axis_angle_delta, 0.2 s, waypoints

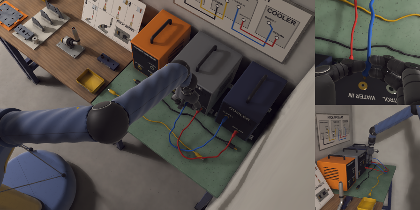R 519 -916 952, 11 -3 -99, 26 97 0, 6, tips 0 -15 158, 15 13 158, -15 13 160. Base. Camera -155 -974 2281, 43 13 -90, 28 -96 -1

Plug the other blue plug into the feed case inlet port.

position: 0.8 -0.4 0.2; rotation: 0.07 0.07 1.00 1.8; gripper: 0.0; thumb: 0.0 1.2 -0.7; index: 0.0 -0.7 -0.4; middle: 0.0 -1.2 -0.5
base: 0.0 0.0 0.0
